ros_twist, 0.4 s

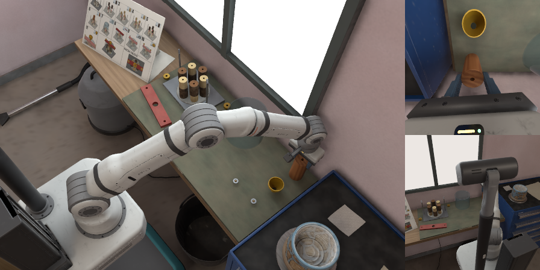R 705 -299 127, 14 1 -99, -3 100 0, 50. Base. Camera 8 -555 1285, 36 41 -84, 75 -66 0

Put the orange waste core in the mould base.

twist: {linear: {x: -0.003, y: -0.001, z: 0.017}, angular: {x: 0.00, y: 0.00, z: 0.00}}
gripper: {position: 0.038}
cmd_vel: {linear: {x: 0.000, y: 0.000}, angular: {z: 0.000}}
